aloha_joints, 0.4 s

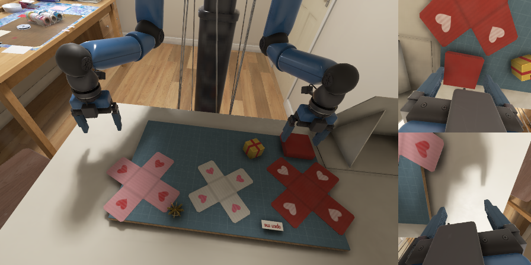R joints 16 4 101 0 -104 -32, 442 -318 71, 0 0 -100, 28 -96 0, 90. L joints 19 -5 110 0 -105 -19, 382 321 70, 0 0 -100, 1 -100 0, 94. Torso joints 747. Base. Camera 849 10 537, -68 -3 -73, -12 99 6
[0.337, -0.092, 1.923, 0.001, -1.830, -0.330, 1.00, 0.272, 0.065, 1.754, -0.006, -1.823, -0.557, 0.96, 0.747, 0.000, 0.000, 0.000]

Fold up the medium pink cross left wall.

[0.298, -0.076, 1.922, 0.002, -1.847, -0.291, 1.00, 0.068, 0.231, 1.497, -0.001, -1.727, -0.887, 0.86, 0.747, 0.000, 0.000, 0.000]
